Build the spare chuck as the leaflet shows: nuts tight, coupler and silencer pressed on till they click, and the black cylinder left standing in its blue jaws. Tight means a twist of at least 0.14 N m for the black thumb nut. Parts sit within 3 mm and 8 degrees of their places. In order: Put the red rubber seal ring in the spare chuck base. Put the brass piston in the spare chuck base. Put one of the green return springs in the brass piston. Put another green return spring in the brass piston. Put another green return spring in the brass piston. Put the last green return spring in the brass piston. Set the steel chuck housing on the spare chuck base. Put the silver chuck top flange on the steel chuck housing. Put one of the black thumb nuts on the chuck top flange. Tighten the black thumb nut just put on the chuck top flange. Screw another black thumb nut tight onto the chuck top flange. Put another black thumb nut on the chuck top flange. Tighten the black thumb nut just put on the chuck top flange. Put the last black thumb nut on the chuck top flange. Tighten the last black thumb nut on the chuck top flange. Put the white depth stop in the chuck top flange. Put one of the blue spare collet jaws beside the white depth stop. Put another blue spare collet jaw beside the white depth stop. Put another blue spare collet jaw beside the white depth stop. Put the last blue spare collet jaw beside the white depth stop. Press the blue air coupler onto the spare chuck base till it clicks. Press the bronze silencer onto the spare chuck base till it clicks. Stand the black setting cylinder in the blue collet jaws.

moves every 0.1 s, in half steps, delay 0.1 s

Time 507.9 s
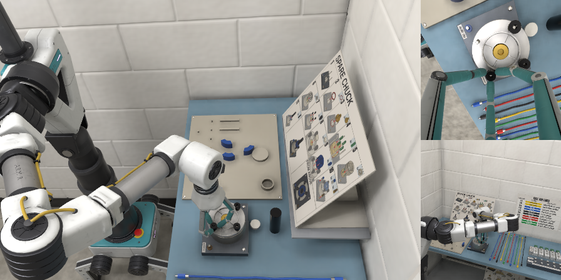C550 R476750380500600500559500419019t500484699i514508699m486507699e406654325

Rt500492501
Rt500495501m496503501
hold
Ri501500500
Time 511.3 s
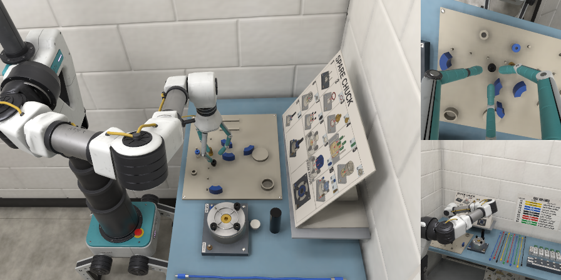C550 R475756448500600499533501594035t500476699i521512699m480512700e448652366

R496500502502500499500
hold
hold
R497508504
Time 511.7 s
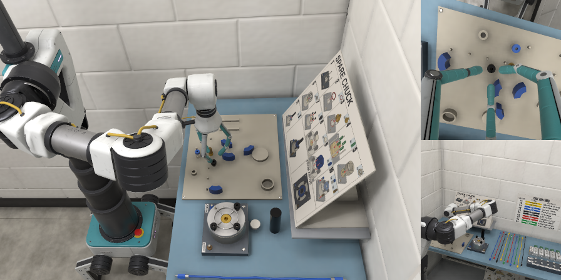C550 R475756448500600500533500594035t500476699i521512699m480512700e448653366

R497522504
R497538504
R497546504e507524505
R496546502
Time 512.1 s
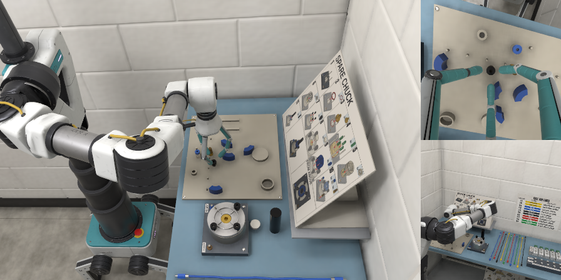C550 R475761448500600500533500594035t500476699i521512699m480512700e448655366

R496536502500500500500
R496520502
hold
R498502501
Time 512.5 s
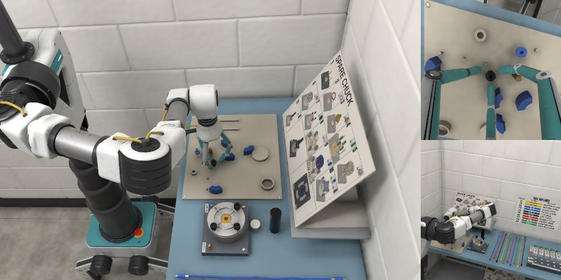C550 R475767448500600500533500594035t500476699i521512699m480512700e449659367

hold
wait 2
Rt500505500i496498500m504497500
hold
Rt500505500i496498500m505497500
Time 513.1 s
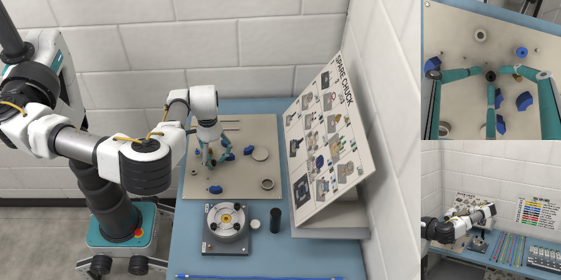C550 R475767448500600500533500594032t500477699i520511699m481511700e449659367

Rt500505500i496498500m505498500
Rt500505500m505498500
Rt500505500i496498500m505497500
Rt500500501i496498500m500499500
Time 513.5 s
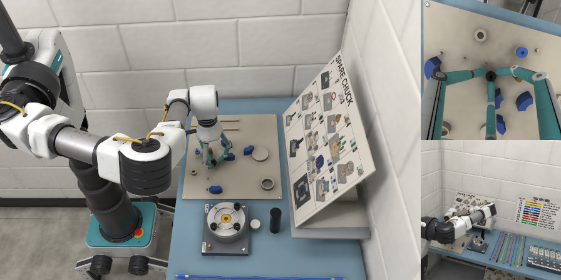C550 R475767448500600500533500594019t500484699i514508699m487508700e449659367

Rt500501500i499500500m502498499
Rt500506498i495497498m507496497
Rt500510496i492495496m512494495
R498490501m511494496
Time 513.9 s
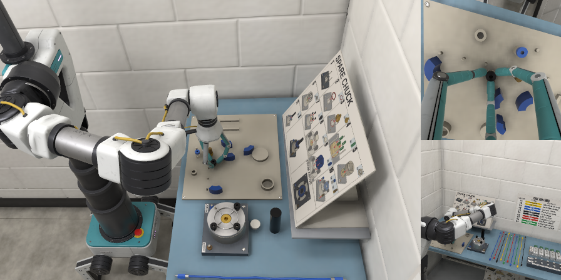C550 R475767448500600500533500594018t500485700i513508700m487507700e449659367

R497476499t500507498i491494497
R499460489500492500500m510493497
R499450478500480500500
R501448463500464500500m509493497
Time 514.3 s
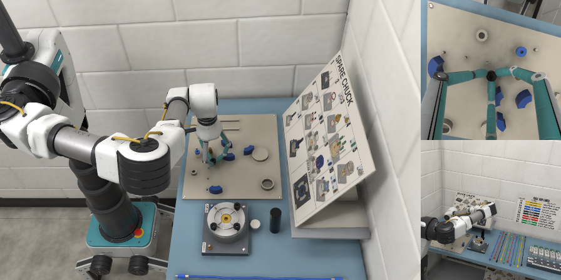C550 R475764447500600500532500595016t500486699i513508699m489507699e449657366

R502454453500448500500e471470454
R500466450500436500500e469472455
R500474450500432500500e470482457
R499480453498430501500t500508497m510494496e471490459
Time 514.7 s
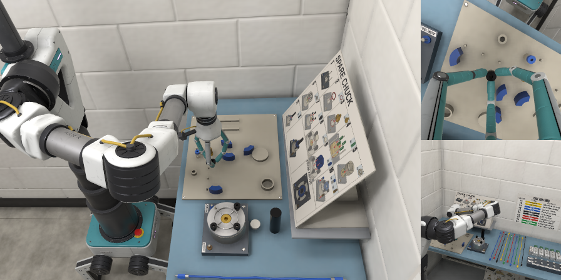C550 R475756440500600501506499600015t500486699i513508699m489507700e444652359

R501480456498430501500t500509497i490494496m511493495e472492461
R500480459498430501500e474488469
R500482462500430500500e473490467
R500484462500430500500e474494469
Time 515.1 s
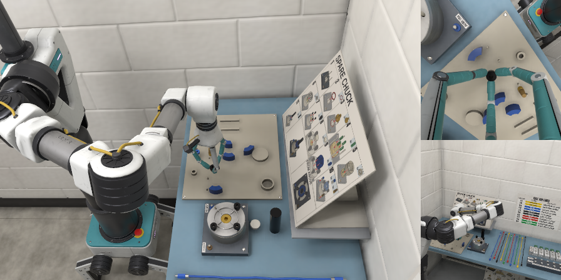C550 R476753432500600500466500594015t500486699i513508699m489507699e440650353

R502482462500430500500e474496469
R501484463498428501500e475494470
R501484463497428499500i489493496m511493496e472492470
R501484463499428498500t500509497m512493496e473496471
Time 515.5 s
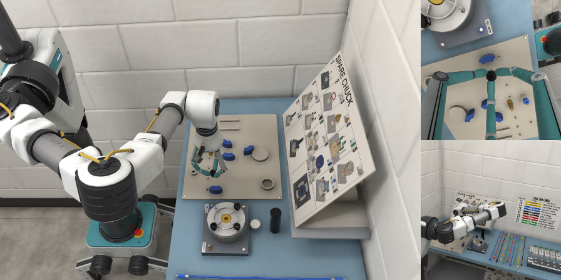C550 R476751425499600500431499573015t500486699i513508699m489507699e435649348

R500484462500430500500t500510497i488492495m512493495e468494467
R500482462500430500500
R500484462500430500500
R501482463500430500500
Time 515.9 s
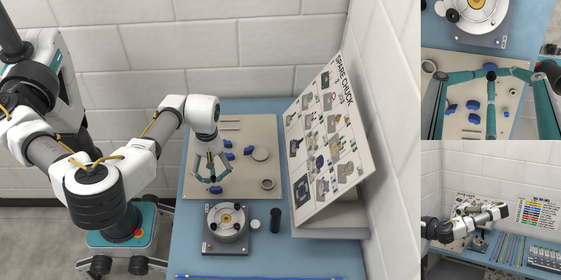C550 R476749419500600500410500543015t500486699i513508699m489507699e431648344

R500480462500430500500
R500480459498430501500
R499480457497430499500e466494471
R500480454499430498500e463496470
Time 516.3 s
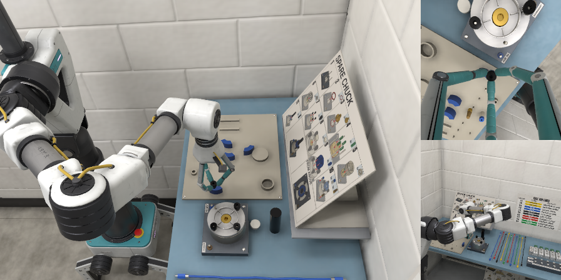C550 R477746411500600500400500498015t500486699i513508699m489507699e426648339

R501480452500430500500e464498472
R502484449500436500500e464504472
R502490449500444500500
R499500457500460500500
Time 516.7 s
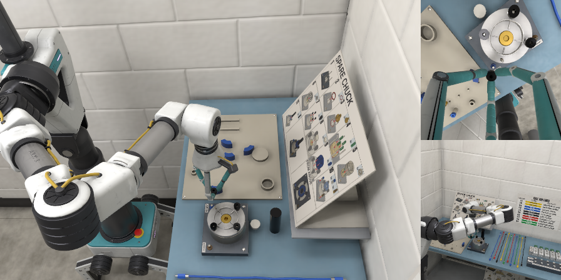C550 R477743403500600500409500459015t500486699i513508699m489507699e420647335

R499512469498476501500
R499518485
hold
R498504501
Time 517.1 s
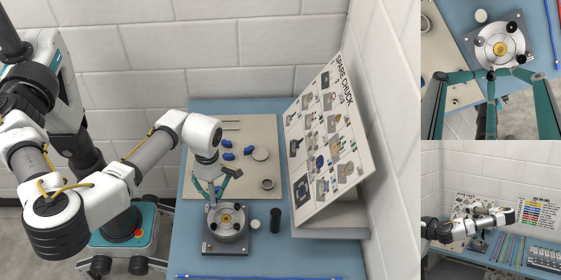C550 R477745396499600500418499443015t500486699i513508699m489507699e417649332

hold
hold
R496498502501500497500
hold
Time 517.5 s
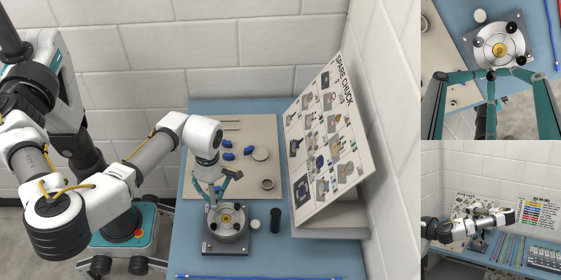C550 R477745396499600500418499443015t500486699i513508699m489507699e417649332

R495502503501500497500
R496504502
R496508502
R497510504
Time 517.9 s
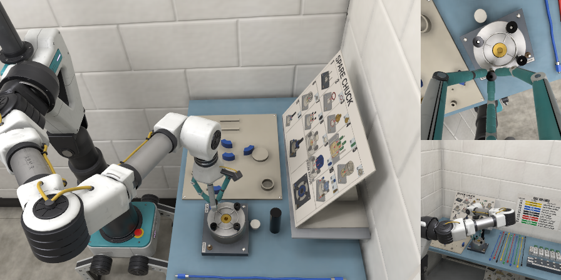C550 R477746396501600500418501443015t500486699i513508699m489507699e416650331

R496512502
R497512504
R499510503
R499510503
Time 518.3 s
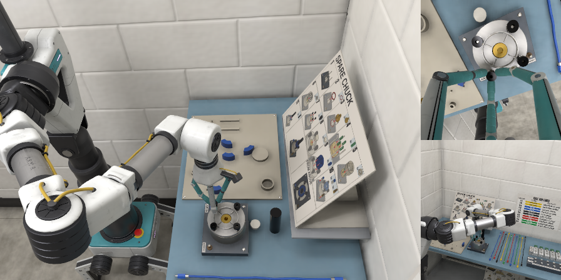C550 R477748396501600500418501443015t500486699i513508699m489507699e416651331

hold
R498504501
hold
hold
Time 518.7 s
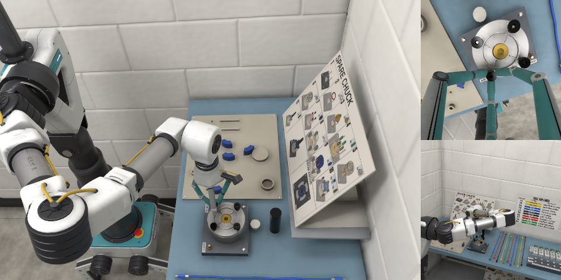C550 R477750396501600500418501443015t500486699i513508699m489507699e417652331

hold
R497498504500514500500t500512495i484489493m516490493
R497498504500532500500t500513495m517489493
R497498504502566499500e497500499
R499498503502598499500t500510497i487492494m512491495
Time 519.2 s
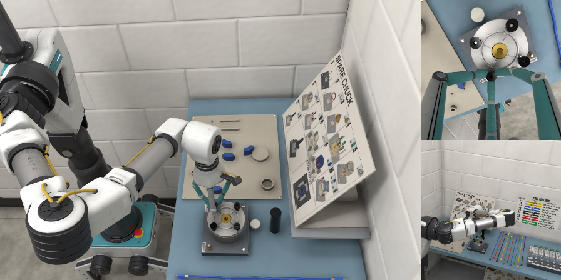C550 R477750396501600500414501449015t500487699i513507699m489507699e417652331

R498498501502622499500i486494495m511491496
R498498501500630500500i485495495e495504496
R496498502500632500500
R497498504500634500500t500511496i483493494m513489494e500498500
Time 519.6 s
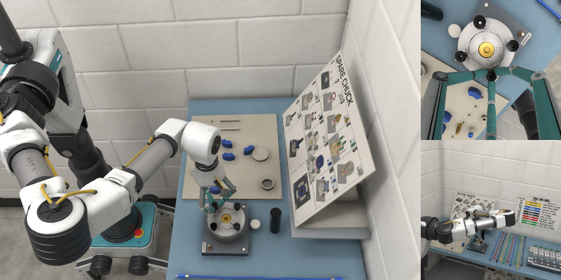C550 R477750396501600501400501509015t500487699i514506699m489507699e416652331

R497498504502634499500t500510497i486494495m512490495
R496498502503634501500t500512496i484494494m514490494
R496498502503634501500t500513495i482493493m515489493e497500499
R497498504503634501500t500512496i484494494m514491494
